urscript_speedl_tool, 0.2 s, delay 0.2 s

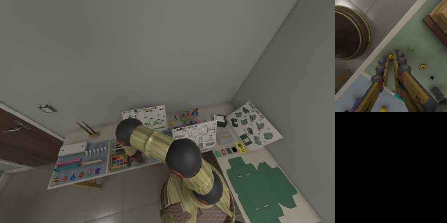R -243 1081 262, 0 100 0, -84 0 54, 8. Base. Camera 1109, 0 79 61, 100 -1 0

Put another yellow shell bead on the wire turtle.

speedl(in_tool([-0.194, -0.029, -0.165, -0.01, 0.00, 0.56]), a=5)
rq_move(242)
set_base([0.000, 0.000, 0.00])
